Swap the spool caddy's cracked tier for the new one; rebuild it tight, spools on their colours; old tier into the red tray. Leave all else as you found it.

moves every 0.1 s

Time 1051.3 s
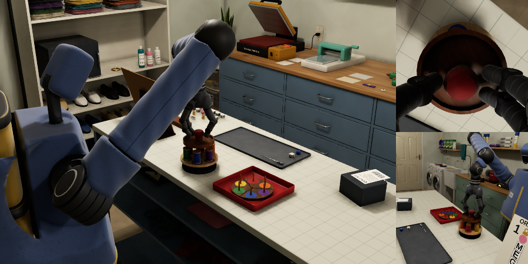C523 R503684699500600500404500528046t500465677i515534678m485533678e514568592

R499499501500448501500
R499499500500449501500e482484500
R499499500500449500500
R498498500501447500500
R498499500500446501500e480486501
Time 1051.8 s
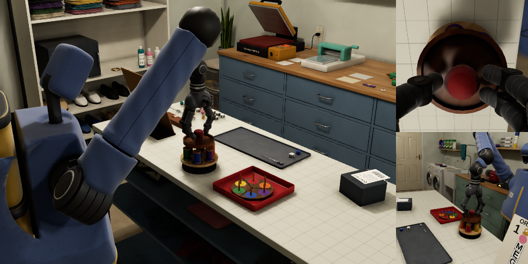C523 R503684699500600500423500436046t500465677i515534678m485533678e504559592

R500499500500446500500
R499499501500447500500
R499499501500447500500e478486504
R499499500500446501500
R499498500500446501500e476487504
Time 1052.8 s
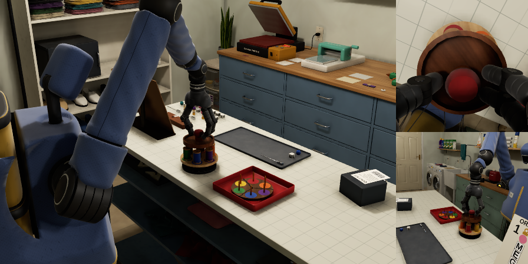C523 R503684699500600500591500459046t500465677i515534678m485533678e476545596

R499499500500454501500
R500499500500460500500t500503500i500497500m500497500e491499505
R499499500500473500500t500505500i500494500m500495500e503502500
Rt500505500m500494500
Rt500505500i500494500m500494500e509503499
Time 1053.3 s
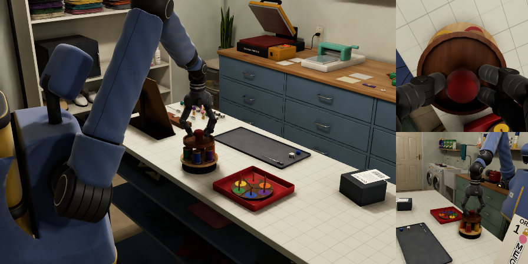C523 R503684700500600500598500518038t500468677i515529678m485529678e471544598

Rt500503499i500497499m500498499
R499499500500500500500t500515495i500489496m500489496
Rt500526490i500482493m500481493
Rt500531486i500479492m500476491
Rt500530487
Rt500531487i500479493m500476492
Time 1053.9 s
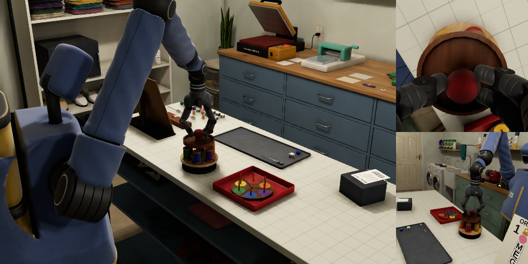C523 R503684700500600500598500518031t500471676i515523677m485527677e473544597

hold
hold
R500498500500524500500
R499498500500547500500
R500498499500555500500
R499498499500555499500
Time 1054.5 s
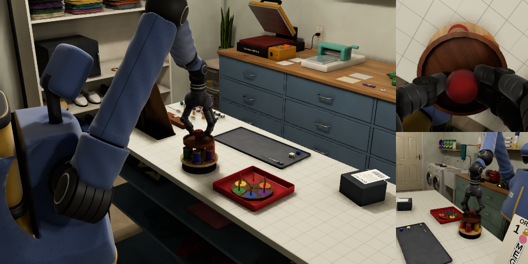C523 R503684700500600500589500455031t500472676i515524677m485527678e481547595

R498498499500555499500t500529488e527512495
R498498499500554500500
R497498499500554500500
R497498499500554500500e526515497
R496498500500554500500
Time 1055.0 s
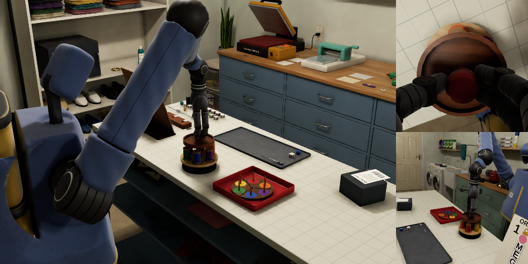C523 R504684699500600500509500400031t500472676i515524677m485527678e496554592

R496498500500554499500
R496498500500553499500
R496498501500553500500e522517500
R496498501500552500500
R496498502500551499500
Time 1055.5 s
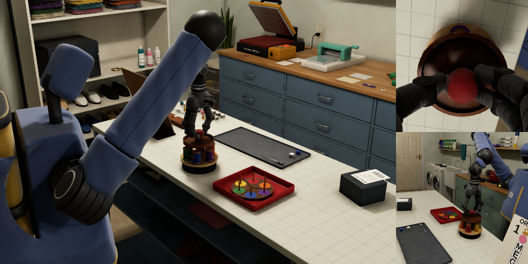C523 R504684699500600500421500438031t500472676i515524677m485527678e508562591

R496498502500551499500t500528489i500480493m500477492
R496498502500552499500e518518502
R497498503500552500500e516517503
R497498503500551499500
R498498503500550499500
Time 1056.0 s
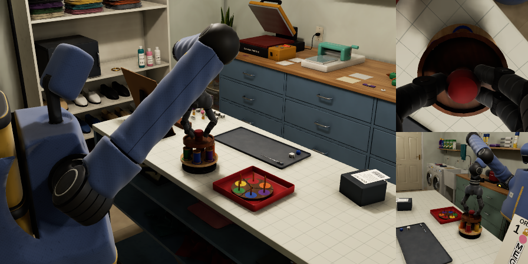C523 R503684698500600500404500529031t500471676i515524677m485527678e518572592

R498498503500550499500e513517503
R498498503500550499500
R499498503500549499500
R499498503500549499500e511516503
R499498502500550499500t500528489i500482493m500478492
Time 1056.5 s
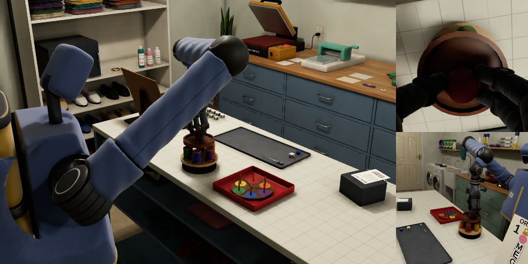C523 R503684699500600500466500594031t500471676i515523677m485527678e525581593

R500499502500550499500e509514504
R500498502500549499500
R500498502500549499500t500526490i500483494m500480493
R500499501500537500500t500513496i500492497m500490497e504507503
R501498501500517500500t500499500i500500501m500500501e497496500
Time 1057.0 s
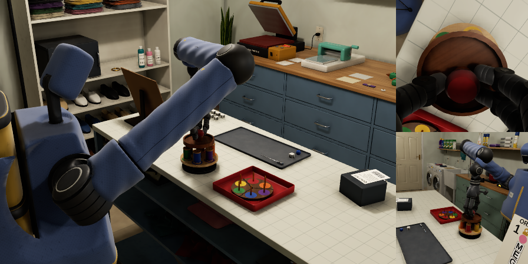C523 R503684699499600500542500591032t500470676i515524677m485527678e529587594

Rt500499500i500502500m500502500
Rt500498500i500503500m500503500
Rt500498499i500504499m500504499
Rt500497500i500507500m500504500
Rt500497500i500507500m500504500
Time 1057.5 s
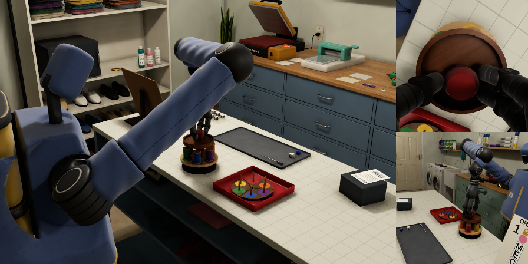C523 R504684699500600500543500590043t500466676i515530677m485531678e528586593

hold
Rt500500501
Rt500501500
Rt500501500i500500501
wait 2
R498499500500487500500
R498499500500467500500e493490500
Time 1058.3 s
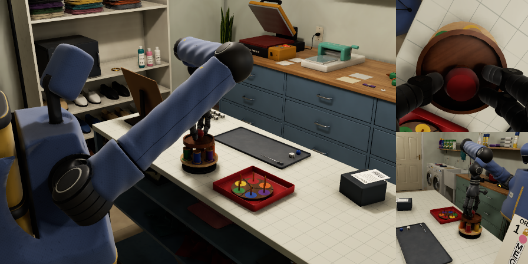C523 R503684699500600500536500593046t500465677i515534678m485533678e528585593

R499499501500454500500
R499498501500450500500e489486499
R499500500500450500500
R499499500500450500500e489485499
R499499500500449500500
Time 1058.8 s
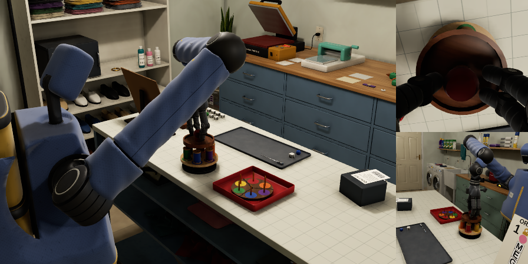C523 R503684699500600500449500586046t500465677i515534678m485533678e522577592

R498498500500449500500e487485499
R498499501500450500500
R499498501500450500500e485485500
R499499500500449501500
R499499500500449501500e484484500
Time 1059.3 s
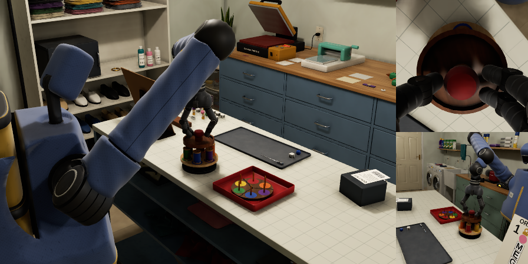C523 R503684699500600500400500509046t500465677i515534678m485533678e514568592

R499499500500448500500
R498499501500447500500
R498499501500447500500e481485501
R499499500500447500500
R499498500500447500500
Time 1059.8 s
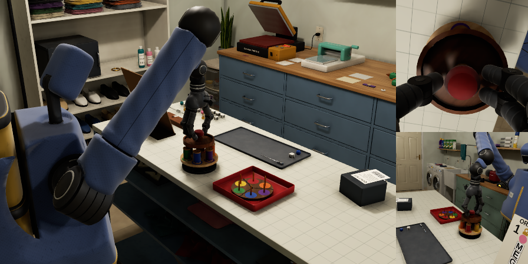C523 R503684699500600499437500422046t500465677i515534678m485533678e503559592

R499498501501448501500e479486502
R499499501500448501500
R499499500500447500500
R499499500500445500500
R499499500500445501500e476488504
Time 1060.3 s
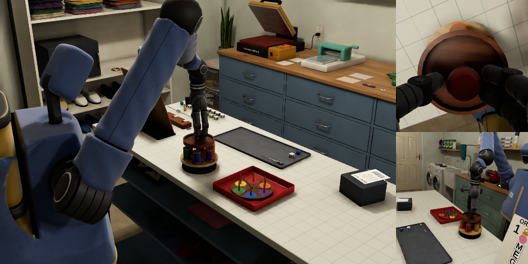C523 R503684699500600499531499405046t500465677i515534678m485533678e490551593

R499499500500445501500
R499499500501445501500
R499499500501444500500
R499499500500446500500e473491509
R499498501500451500500
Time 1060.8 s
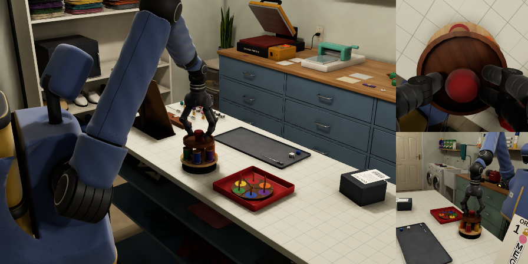C523 R503684699500600500597500478046t500465677i515534678m485533678e475545597

R499499501500455501500t500501500i500499500
R499499500500468501500t500505500i500494500m500492501e495500503
R499499499500486500500m500491501e507503499
Rt500505500i500494500m500495500
Rt500500499i500495500m500499500
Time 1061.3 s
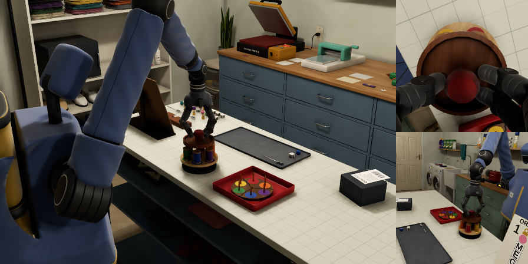C523 R503684699500600500597500524037t500469677i515528678m485528679e472544598

Rt500513496i500491497m500490497
Rt500522492i500486495m500483494
Rt500520494i500488496
Rt500521492i500487495m500482494
hold
Rt500520493
Ri500488496m500483494
R500498500500514500500
